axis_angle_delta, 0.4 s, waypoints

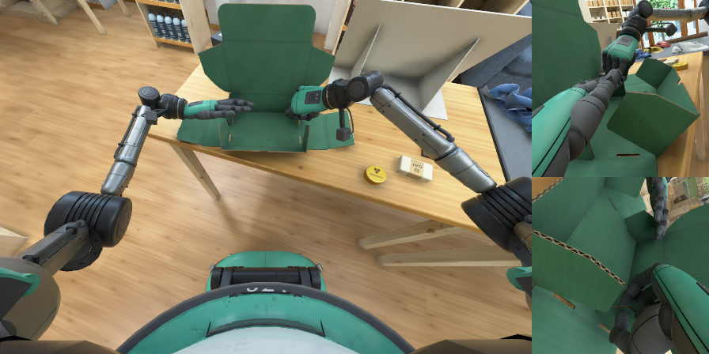R 592 -106 34, 43 -1 -90, 15 99 6, 0, tips 18 41 103, 19 55 107, 6 45 62, -10 43 56, -22 42 51. L 542 114 26, -27 -60 -75, -35 79 -51, 28, tips 56 -104 74, 26 -141 100, 4 -153 102, -17 -145 97, -38 -126 81. Base. Head 0 50. Camera 166 0 459, 45 0 -89, 0 -100 0

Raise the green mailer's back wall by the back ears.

right position: 0.2 -0.2 -1.3; rotation: -0.43 0.90 0.02 1.2; thumb: 0.0 0.0 0.0; index: 0.0 0.0 0.0; middle: 0.0 -0.1 0.0; ring: 0.0 0.0 -0.1; little: 0.1 -0.1 0.1
left position: -0.3 -0.2 -1.7; rotation: 0.10 0.99 -0.09 6.2; gripper: 2.8; thumb: 0.0 -0.1 0.0; index: 0.0 -0.3 -0.4; middle: 0.0 0.0 0.0; ring: 0.0 0.0 0.0; little: -0.7 1.4 1.4
base: 0.0 0.0 0.0
head: 0.1 0.0
